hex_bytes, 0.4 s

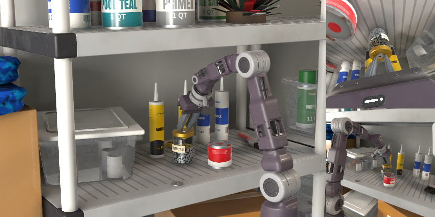R 70 434 1853, -30 78 56, -88 0 -48, 23. Camera 563, 0 20 98, 100 1 0

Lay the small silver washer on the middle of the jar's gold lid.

8038037FE800800800A4D
